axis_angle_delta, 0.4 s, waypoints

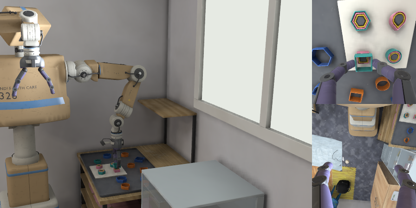R 284 25 513, 0 0 -100, 0 100 0, 126, tips 0 -74 146, 0 74 147. L 58 453 55, 0 0 -100, -100 9 0, 31, tips 0 24 146, 0 -24 146. Base. Camera 1780 -155 781, -88 43 -21, 43 90 1

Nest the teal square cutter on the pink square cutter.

right rotation: 0.86 -0.50 -0.08 0.1
left position: 0.2 -0.2 -0.3; rotation: -0.12 0.12 0.99 0.5; gripper: 1.6; thumb: 0.0 -0.8 -0.2; index: 0.0 1.3 -0.3
base: 0.0 0.0 0.0
